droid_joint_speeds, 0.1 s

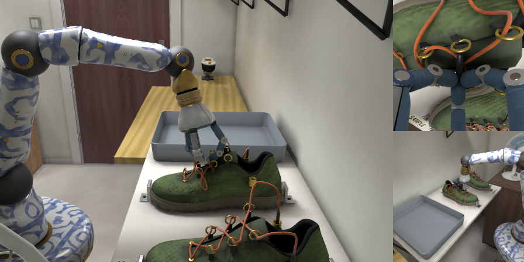R joints 6 13 29 90 -26 66 65, 551 86 1192, 33 -19 -93, 75 -55 37, 4, tips 0 -10 133, 9 6 133, -8 4 132. Torso joints 573. Base. Camera 642 -643 1567, -15 92 -37, 99 17 1

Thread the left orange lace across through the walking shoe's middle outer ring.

[0.00, 0.01, 0.00, 0.00, -0.01, -0.01, 0.01, 0.99, 0.000, 0.000, 0.000, 0.000, 0.000, 0.000, 0.000, 0.000, 0.000, 0.000, 0.000, 0.000, 0.00]
